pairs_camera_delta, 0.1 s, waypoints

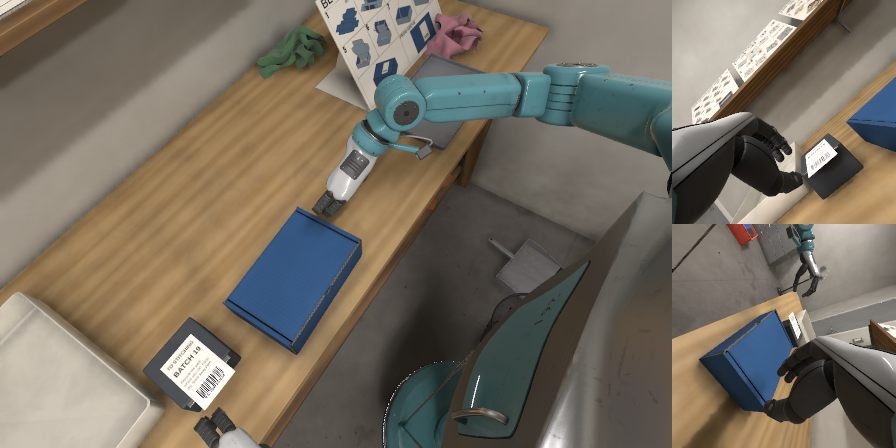R -4 -48 743, -30 28 91, -56 73 -40, 38, tips 15 20 124, 21 74 125, 4 74 125. L -156 301 574, -46 7 89, 67 69 29, 28, tips 15 -25 125, 21 -68 125, 4 -68 125. Base. Camera 1628, -8 -49 -87

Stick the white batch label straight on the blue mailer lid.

R: position x=-1 y=+0 z=+0 rotation rx=-0.4 ry=+0.2 rz=-0.5 thumb thumb_x=+0 thumb_y=+0 thumb_z=+0 index index_x=+0 index_y=+1 index_z=+0 middle middle_x=+0 middle_y=+0 middle_z=+0 | L: position x=-5 y=-5 z=+45 rotation rx=+5.6 ry=-7.0 rz=+3.0 thumb thumb_x=+0 thumb_y=+0 thumb_z=+0 index index_x=+0 index_y=+0 index_z=+0 middle middle_x=+0 middle_y=+0 middle_z=+0 | base forward=-1 left=+0 turn_left=+0.0
